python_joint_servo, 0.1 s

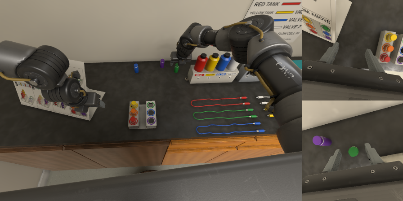R joints 89 15 -123 53 -43 -2 -40, 764 -253 68, 46 -4 -89, -8 -100 0, 62. L joints 104 30 -118 133 -67 -25 1, 458 201 147, 34 -5 -94, -15 -99 0, 70. Torso joints 915. Base. Head -7 56. Camera 121 -8 643, 55 -7 -83, -12 -99 0
right.servo_j([1.547, 0.265, -2.152, 0.918, -0.756, -0.036, -0.704])
right.gripper.move(0.062)
left.servo_j([1.816, 0.523, -2.054, 2.324, -1.164, -0.430, 0.013])
left.gripper.move(0.070)
torso.move(0.915)
base.move(0.000, 0.000, 0.000)
head.move(-0.121, 0.979)

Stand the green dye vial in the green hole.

right.servo_j([1.513, 0.264, -2.120, 0.891, -0.756, -0.055, -0.734])
right.gripper.move(0.050)
left.servo_j([1.818, 0.523, -2.054, 2.328, -1.166, -0.429, 0.016])
